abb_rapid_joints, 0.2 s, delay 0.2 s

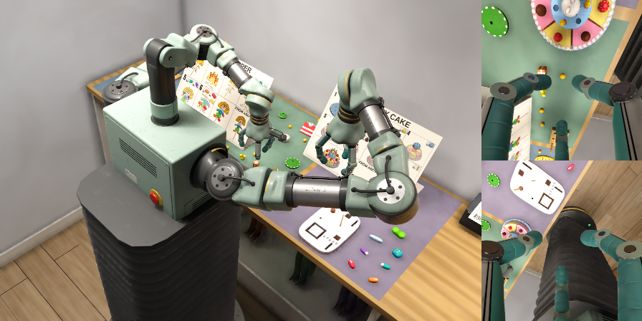R joints 131 67 -98 124 -109 134 7, 331 -329 1171, 0 0 -100, -100 -5 0, 53, tips 0 -35 147, 30 17 147, -30 18 146. L joints 96 15 -107 113 -123 91 -68, 422 18 922, 10 3 -99, -76 -65 -9, 58, tips 0 23 146, 20 -11 146, -56 -33 147. Torso joints 387. Base. Camera -528 -752 2018, 54 49 -68, 70 -72 4
T_ROB_R: MoveAbsJ [131.0,67.2,-97.6,123.8,-109.4,133.8,7.4], vmax, fine, tool0;
T_ROB_R: g_MoveTo 53.4;
T_ROB_R: Set_thumb [0.0,-34.7,146.6];
T_ROB_R: Set_index [30.2,17.0,147.0];
T_ROB_R: Set_middle [-29.9,17.7,146.4];
T_ROB_L: MoveAbsJ [95.6,14.7,-106.9,112.9,-123.5,90.6,-67.5], vmax, fine, tool0;
T_ROB_L: g_MoveTo 58.0;
T_ROB_L: Set_thumb [0.0,22.7,146.3];
T_ROB_L: Set_index [20.1,-11.3,146.3];
T_ROB_L: Set_middle [-56.5,-32.6,146.6];
Set_torso [387.1];
Set_base [0.0,0.0,0.0];

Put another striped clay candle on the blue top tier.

T_ROB_R: MoveAbsJ [131.1,67.4,-97.7,123.8,-109.5,133.9,7.2], vmax, fine, tool0;
T_ROB_R: g_MoveTo 53.1;
T_ROB_R: Set_thumb [0.0,-34.5,146.6];
T_ROB_R: Set_index [30.3,17.0,147.0];
T_ROB_R: Set_middle [-30.1,17.9,146.4];
T_ROB_L: MoveAbsJ [90.4,37.6,-105.2,122.3,-128.9,92.9,-38.0], vmax, fine, tool0;
T_ROB_L: g_MoveTo 58.5;
T_ROB_L: Set_thumb [0.0,22.6,146.4];
T_ROB_L: Set_index [19.8,-11.2,146.8];
T_ROB_L: Set_middle [-56.4,-32.5,146.7];
Set_base [0.0,-0.1,0.0];
